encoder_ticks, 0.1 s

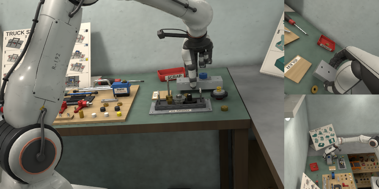R joints 29 24 89 24 49 -76, 698 -230 45, 3 0 -100, 98 20 3, 52, tips 21 29 176, 34 102 178, 9 102 178, -15 61 79, -32 59 72. Torso joints 409. Base. Camera -377 -433 400, 88 33 -34, 31 -94 -11
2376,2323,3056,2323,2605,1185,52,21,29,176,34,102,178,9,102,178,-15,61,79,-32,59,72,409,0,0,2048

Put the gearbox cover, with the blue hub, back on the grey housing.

2384,2266,3086,2299,2635,1192,37,24,63,167,32,85,174,9,86,173,-15,61,79,-31,59,72,409,0,0,2048
